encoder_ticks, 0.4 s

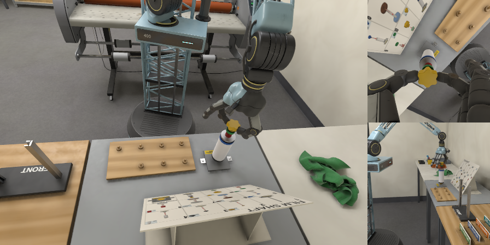R joints -61 43 -42 98 35 53 134, 645 361 233, 0 0 -100, -64 -77 0, 36, tips 0 -33 158, 30 95 176, 0 26 160, -30 107 171. Torso joints 579. Base. Camera 1073 194 701, -66 0 -75, -13 99 11
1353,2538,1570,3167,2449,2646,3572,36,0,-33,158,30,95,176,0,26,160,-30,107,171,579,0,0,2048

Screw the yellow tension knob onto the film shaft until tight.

1290,2588,1464,3163,2545,2693,3975,21,0,-28,156,30,95,176,0,14,156,-30,108,171,580,0,0,2048
